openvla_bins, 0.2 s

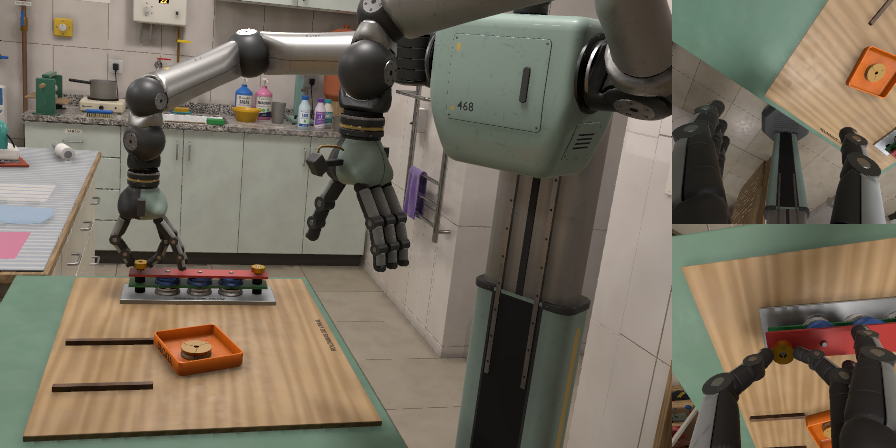R -379 68 1405, -9 96 25, 98 4 21, 21, tips 0 -21 144, 23 81 144, 0 18 146, -23 78 145. L 21 26 992, -8 97 24, -70 -23 67, 126, tips 0 76 145, 23 -74 147, 0 -74 147, -23 -74 147. Base. Camera 527, 9 -97 -24

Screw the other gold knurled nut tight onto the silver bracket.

128 128 128 119 211 150 12 128 128 128 128 128 128 128 128 128 128 128 128 128 128 128 128 128 128 255 128 128 128 128 128 128 128 128 128 128 128 128 128 128 128
